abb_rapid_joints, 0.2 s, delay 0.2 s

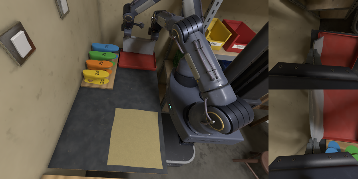R joints -13 32 -41 98 -34 44 2, 453 -459 926, 0 -45 -89, 0 89 -45, 2. L joints -63 81 17 44 -18 51 76, 273 -458 923, 0 -45 -90, 0 90 -45, 2. Torso joints 493. Base. Camera 423 419 1414, -6 -62 -78, -99 -4 10
T_ROB_R: MoveAbsJ [-13.2,31.6,-41.1,97.6,-34.4,44.4,2.2], vmax, fine, tool0;
T_ROB_R: g_MoveTo 2.1;
T_ROB_L: MoveAbsJ [-62.8,80.8,17.0,44.3,-18.1,50.6,75.6], vmax, fine, tool0;
T_ROB_L: g_MoveTo 2.4;
Set_torso [492.7];
Set_base [0.0,0.0,0.0];

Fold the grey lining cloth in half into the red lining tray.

T_ROB_R: MoveAbsJ [-13.2,31.7,-41.1,97.6,-34.4,44.3,2.3], vmax, fine, tool0;
T_ROB_R: g_MoveTo 0.0;
T_ROB_L: g_MoveTo 5.2;
Set_base [0.2,-0.2,0.0];
